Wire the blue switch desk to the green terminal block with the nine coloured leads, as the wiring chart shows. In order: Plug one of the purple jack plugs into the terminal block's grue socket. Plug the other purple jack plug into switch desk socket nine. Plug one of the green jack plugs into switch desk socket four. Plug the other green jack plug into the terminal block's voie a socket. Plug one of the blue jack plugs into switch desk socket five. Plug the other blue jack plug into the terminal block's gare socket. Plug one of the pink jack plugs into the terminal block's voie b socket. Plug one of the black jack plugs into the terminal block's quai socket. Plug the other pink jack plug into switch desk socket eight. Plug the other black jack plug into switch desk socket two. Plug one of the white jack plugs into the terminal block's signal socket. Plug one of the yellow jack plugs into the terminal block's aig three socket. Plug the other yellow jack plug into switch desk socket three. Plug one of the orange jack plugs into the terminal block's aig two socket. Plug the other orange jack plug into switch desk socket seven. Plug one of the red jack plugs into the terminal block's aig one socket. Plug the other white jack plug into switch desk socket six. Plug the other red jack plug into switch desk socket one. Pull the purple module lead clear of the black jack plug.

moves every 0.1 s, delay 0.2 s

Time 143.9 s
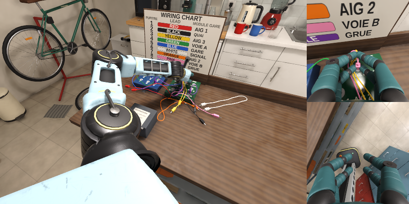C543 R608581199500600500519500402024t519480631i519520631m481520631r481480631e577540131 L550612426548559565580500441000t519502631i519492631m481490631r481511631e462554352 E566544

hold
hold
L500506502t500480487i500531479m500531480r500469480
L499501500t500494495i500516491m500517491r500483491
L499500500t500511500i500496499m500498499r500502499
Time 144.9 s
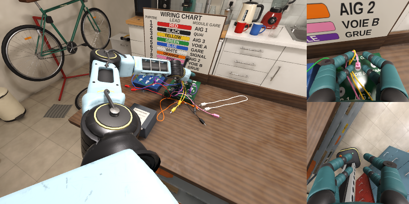C543 R607581199500600500518500402024t519480631i519520631m481520631r481480631e577539130 L548611423547560564580500441022t519520631i519481631m481481631r481519631e460554351 E566544

L488461448484493511500i500501500m500501500
L499470441475490516500
L509483438468488519500
L514493437464487520500
Re500500501 L515500437462486520500e553502515
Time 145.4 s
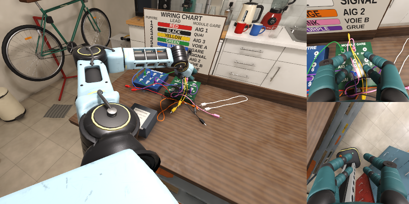C543 R608580199500600500518500402024t519480631i519520631m481520631r481480631e577540130 L544597405534577554586499448025t519520631i519479631m481479631r481521632e453550348 E566544

L515506436462486518500
L514512440467488515500
L511519446473491511500
L508524460482494507500
L504525475
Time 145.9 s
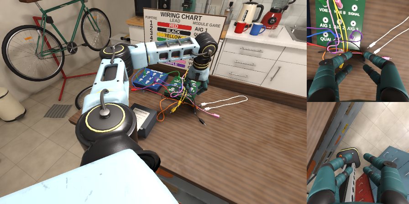C543 R607581199500600500518500402024t519480631i519520631m481520631r481480631e577540130 L549600378505599512594499466025t519520631i519479631m481479631r481521632e470551353 E566544

L502519487
L500511494
hold
hold
hold
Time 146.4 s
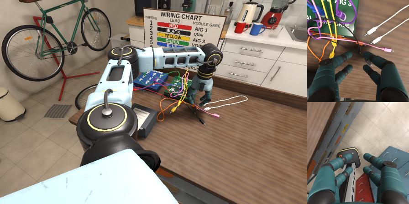C543 R607581199500600500518500402024t519480631i519520631m481520631r481480631e577540130 L551608370500600501595500470025t519520631i519479631m481479631r481521632e475553354 E566544

L502504502502499499500
L504508504505498498500
L504508504514494497500
L502505501521491495500
L501502499525489493500
L500500498525490494500
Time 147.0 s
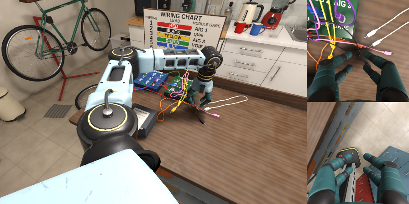C543 R607581199500600500518500402024t519480631i519520631m481520631r481480631e577540130 L552610371501600504596500472025t519520631i519479631m481479631r481521632e475553354 E566544

L501500498521492495500
L501501498516493497500
L500503499510496498500
hold
L499501499
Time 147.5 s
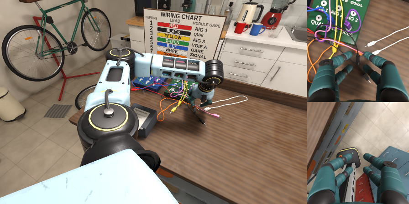C543 R607581199500600500518500402024t519480631i519520631m481520631r481480631e577540130 L552611372506592539599500486025t519520631i519479631m481479631r481521632e473554354 E566544

hold
hold
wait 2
L500507503
L500515507
L500520509
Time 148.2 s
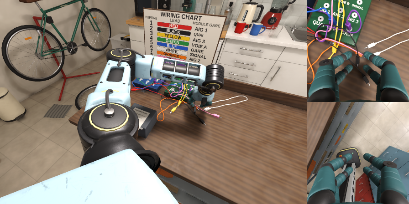C543 R607581199500600500518500402024t519480631i519520631m481520631r481480631e577540130 L552612372506590543599500488025t519520631i519479631m481479631r481521632e473554354 E566544

L500520509
L500517508
L499514506t500495500i500504500m500505500r500494500
L499510504
L500506502t500495500i500504500m500505500r500494499
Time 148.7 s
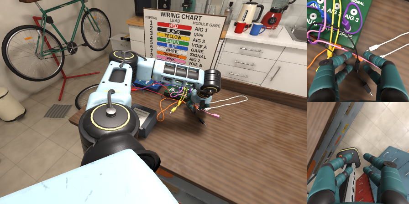C543 R607581199500600500518500402024t519480631i519520631m481520631r481480631e576540130 L553619375505590543599500488025t519520631i519479631m481479631r481521632e474556353 E566544

L500503501t500495500i500504500m500505500r500494499
Lt500495500i500504500m500505500r500494500
L499500500t500495500i500504500m500505500r500495500
Lt500495500i500504500m500501500r500501500
Lt500495500i500505500r500501499
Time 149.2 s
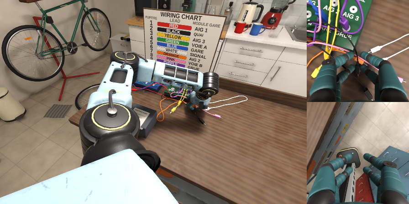C543 R607581199500600500518500402024t519480631i519520631m481520631r481480631e577540130 L553622376506590543599500488011t519512631i519485631m481486631r481513631e475556354 E566544

Lt500495500i500505500m500500499
Lt500495500i500506500
Lt500495500i500506499
Lt500495500i500507499
Li500508499
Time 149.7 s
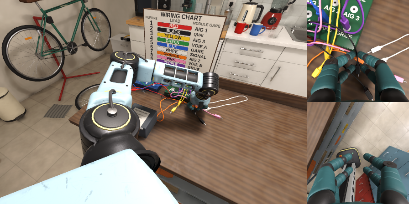C543 R607581199500600500518500402024t519480631i519520631m481520631r481480631e577540130 L553622376505590543599500488001t518505631i519488632m481486631r481514631e475556354 E566544

hold
L500498501t500492496i500512495m500508497r500492497
L500489499t500482490i500526486m500522490r500478490
L500476497t500475483i500537474m500533480r500468480
L499462494t500473481i500539471m500535477r500466477
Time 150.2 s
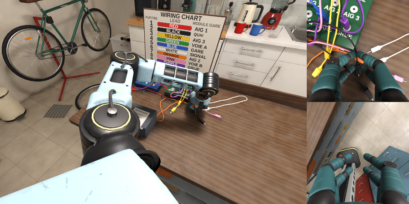C543 R607581199500600500518500402024t519480631i519520631m481520631r481480631e577540130 L553622376505590543599500488000t518504633i519488633m481487631r481513631e475556354 E566544

L498454491t500475483i500537473r500467478
L497457491
L498466492
L499479495m500533478
hold
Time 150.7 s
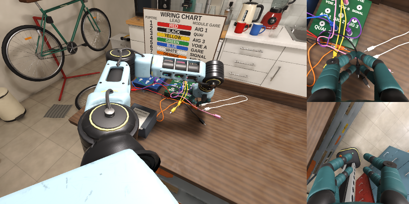C543 R607581199500600500518500402024t519480631i519520631m481520631r481480631e577540130 L553608374506590543599499487000t519501631i519490632m481489630r481511630e473554353 E566544

Lt500477485i500535476m500531481r500470481
Lt500483490i500527484m500523488r500477488
Lt500487494i500521490m500516493r500484493
hold
Lt500487493
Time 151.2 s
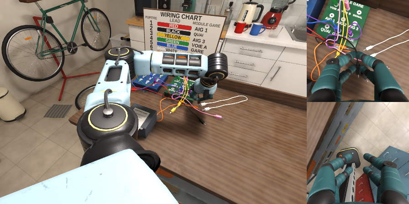C543 R607581199500600500519500402024t519480631i519520631m481520631r481480631e577540130 L553603373506590543599500487000t519501631i519490632m481489630r481511630e473553353 E566544

L497495502
L492485507
L484472516502503500500
L475461526507509499500
L467460536513517497500
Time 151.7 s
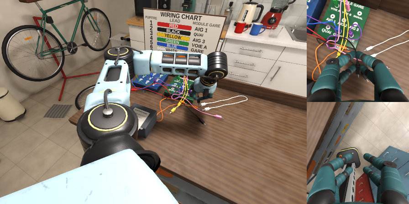C543 R607581199500600500518500402024t519480631i519520631m481520631r481480631e576540130 L552601374506590543599500488000t519501631i519489633m481489631r481511630e472552353 E566544

L463468545518523495500
L467481553520527493500i500522489e440498478
L479494560521529492500t500486492i500523487m500519491r500482491e451500479
L487508561520529490500t500484491i500527485m500522489r500478489e463501481
L488523556518527489500t500482489i500530482m500525486r500475486e471501484
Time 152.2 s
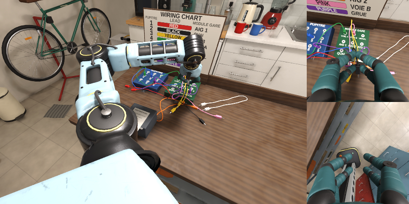C543 R607581199500600500518500402024t519480631i519520631m481520631r481480631e577540130 L541588387519583553595499468000t519501631i519490633m481489631r481511630e453550348 E566544

L484535544515522490500t500480487i500533479m500528483r500472483e478501487
L480541529510515492500t500478485i500536475m500531480r500469480
L482541515506509495500t500476483i500538472m500534477r500466477
L488535506t500477484
L494526501r500467478
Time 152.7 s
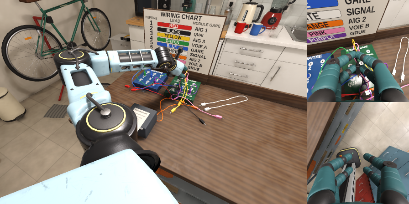C543 R608581199500600500518500402024t519480631i519520631m481520631r481480631e577540130 L535597411552563558575500434000t519500630i519490632m481489630r481511630e441550341 E566544

L498516499t500479486i500536475m500532480r500469480
Lt500484491i500528483m500524487r500476487
Lt500489495i500521490m500516493r500484493
Li500521489
Lt500488494
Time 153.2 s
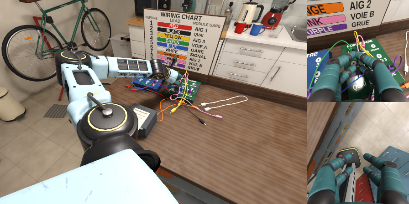C543 R608581199500600500518500402024t519480631i519520631m481520631r481480631e577540130 L532607413555560558572500431000t519500630i519490632m481489630r481511630e441551341 E566544

Lt500486492i500524487m500520490r500480490
Lt500483490i500528484m500524487r500476487
Lt500481488i500531480m500527484r500473484
Lt500480487i500534478m500530482r500470482
Lt500484491i500528484m500523488r500477488
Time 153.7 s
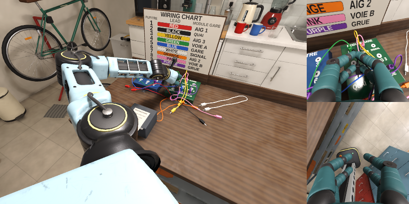C543 R608581199500600500518500402024t519480631i519520631m481520631r481480631e577540130 L533608413555560558572500431000t519500631i519490632m481489631r481511631e441551342 E566544

L500499499t500489494i500521489m500516492r500484492
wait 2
L498500498505500496500t500486492i500525487m500520490r500480490
L496502497508500492500t500484490i500528483m500524487r500477487
L496503496508500492500t500482489i500531481m500527485r500474485
L497504496t500483490i500530482m500525486r500475486
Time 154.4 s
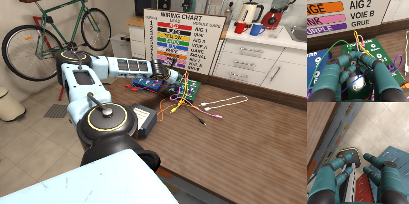C543 R608581199500600500518500402024t519480631i519520631m481520631r481480631e577540130 L533608413556559558572500431000t519500631i519490632m481489631r481511630e441551341 E566544

L498504496t500485492i500526485m500522489r500479489
L498503497t500489494i500521489m500516492r500484492
L498503497r500484493
L497502496t500487493i500523488m500518491r500482491
L495500495t500485491i500526485m500522488r500479489
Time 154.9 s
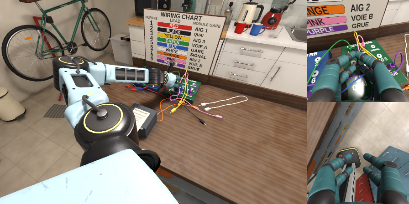C543 R608581199500600500518500402024t519480631i519520631m481520631r481480631e577540130 L532609412559551562572500431000t519500631i519490632m481489631r481511630e438554340 E566544

L494499493t500483489i500530482m500526486r500475486
L492499492t500481488i500533479m500529483r500472484
L491500491t500479486i500536476m500531480r500469481
L491502491t500477484i500538472m500534477r500467477
L493503491
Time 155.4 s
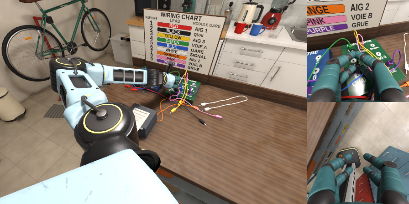C543 R608581199500600500518500402024t519480631i519520631m481520631r481480631e577540130 L530609411560551562572500431000t519499630i519490632m481489631r481511630e436554338 E566544

L496505495r500467478
L498506497t500478485
L498506498
hold
hold
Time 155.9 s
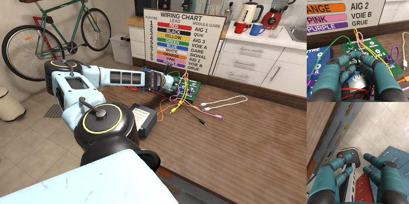C543 R608581199500600500518500402024t519480631i519520631m481520631r481480631e577540130 L528609408560550563572500431000t519499630i519490632m481489630r481510630e434555336 E566544

hold
hold
L498505499
L498508498
L498510498
L499511499
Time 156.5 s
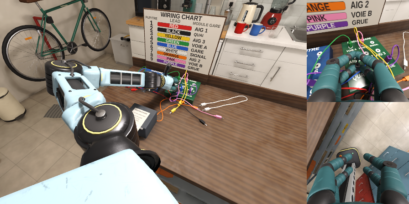C543 R608581199500600500518500402024t519480631i519520631m481520631r481480631e577540130 L528610408560550563572500431000t519499630i519490632m481489630r481510630e435555336 E566544

L501510502
L501511502
L501510503
L502510503
hold
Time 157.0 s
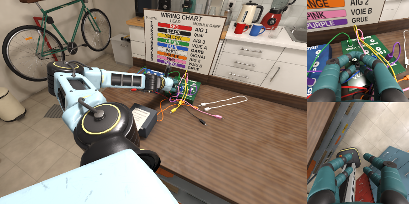C543 R608581199500600500519500402024t519480631i519520631m481520631r481480631e577540131 L528612409560550563572500431000t519499630i519490632m481489630r481510630e436556338 E566544

hold
hold
hold
L500505501t500480486i500536474m500532479r500469479
L500501499t500493494i500523486m500520489r500481490
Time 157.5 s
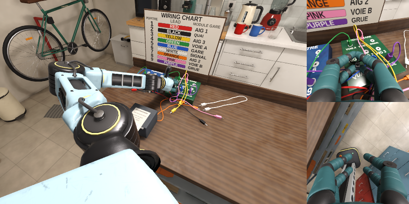C543 R608581199500600500518500402024t519480631i519520631m481520631r481480631e578540132 L529612409560550563572501431000t519499630i519490632m481489630r481510630e436556338 E566544

L500499499t500511500i500502496m500502498r500500499
L499498499t500515501i500490499m500492501r500510501
L493493493t500520501i500488500m500492501r500511501
L487485484499499500500t499517501i500490501m500492501r500511501
L484472470498495501500t500507501m500496501r500506501
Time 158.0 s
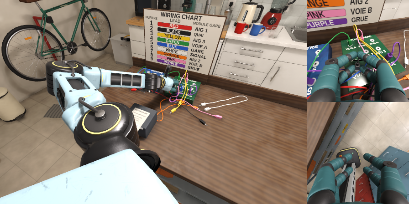C543 R608581199500600500518500402024t519480631i519520631m481520631r481480631e577540130 L528612408559551562572500431002t519508630i519490630m481486630r481512630e435555336 E566544

L489462461496489503500t500500501m500499500r500502500
L508463459491479507500t500498500r500499500
L527471462486470509500
L540481468482463509500t500499500
L544487473480459508500
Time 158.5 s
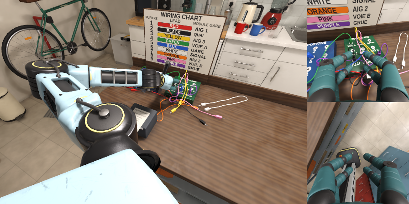C543 R608581199500600500518500402024t519480631i519520631m481520631r481480631e577540130 L525601397550556566580499440025t519521631i519480631m481479631r481521631e429552331 E566544

L543491476479458507500
L542493477478457505500
L540495477477457502500
L538497477477457498500e581492511
L537500477478457495500e569491503
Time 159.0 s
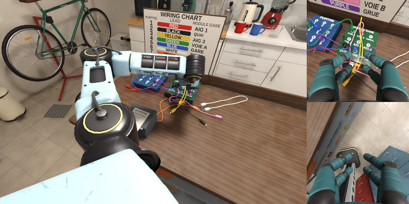C543 R607581199500600500518500402024t519480631i519520631m481520631r481480631e577540130 L540597386506578562600498493024t519520631i519480631m481479631r481520631e460551351 E566544

L536502478479458493500e559495499
L536504477481458490500e549498495
L536508476482458487500
L537514474484459485500
L538520473486460484500
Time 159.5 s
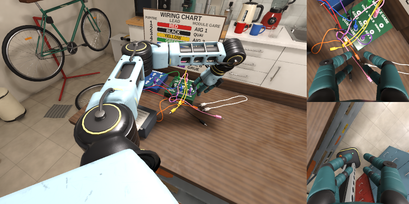C543 R607581199500600500518500402024t519480631i519520631m481520631r481480631e576540130 L556598376482594528585500553024t519520631i519480631m481479631r481520631e489549353 E566544

L534528475489465484500
L528535480492471486500
L518535486495481490500
L509531492
L503521497
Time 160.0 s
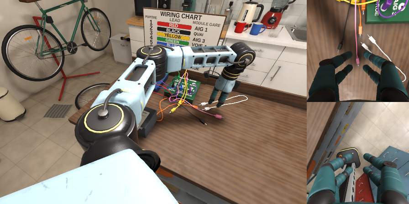C543 R607580199500600500519500402024t519480631i519520631m481520631r481480631e576539130 L571606365495600503544500590024t519520631i519480631m481479631r481520631e498552351 E566544

L501512499500499498500
hold
hold
hold
hold
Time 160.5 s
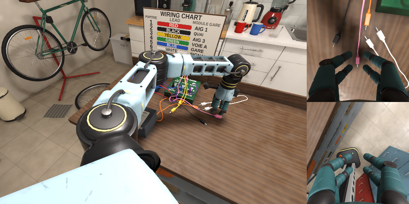C543 R607580199500600500518500402024t519480631i519520631m481520631r481480631e576539130 L574615363499600500535500594024t519520631i519480631m481479631r481520631e499555351 E566544

hold
hold
L498500500
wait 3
L498506500
L497513500500499500500
L496519500
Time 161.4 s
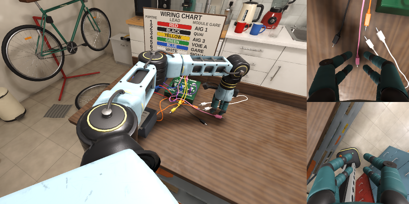C543 R607580199500600500518500402024t519480631i519520631m481520631r481480631e576539130 L574616364500600500535500594024t519520631i519480631m481479631r481520631e498555351 E566544

L497520500
L497517500
L498514499t500494500i500505500m500505500r500495500
L499510499
L499506499t500494500m500505500r500495500
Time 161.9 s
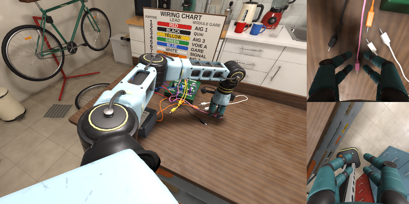C543 R607580199500600500518500402024t519480631i519520631m481520631r481480631e576539130 L573622364500600500535500594024t519520631i519480631m481479631r481520631e498557351 E566544

Lt500494500i500505500m500505500r500495500
Lt500494500i500505500m500505500r500495500
Lt500494500i500505500m500505500r500495500
Lt500494500i500505500m500503500r500498500
L499501500t500494500i500505500m500500499r500500499
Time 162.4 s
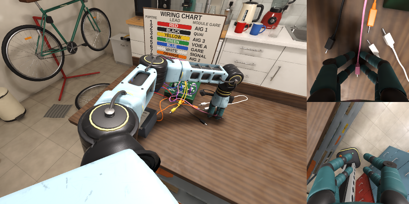C543 R607580199500600500518500402024t519480631i519520631m481520631r481480631e576539130 L573625364500600500535500594008t519511631i519487631m481486631r481513631e498558351 E566544

L500502500t500494499i500505500r500500499
Lt500494500i500506500
L499503499t500494499i500507499
L499504499t500493497i500510496m500507498r500493498
Lt500483490i500524486m500522490r500478490
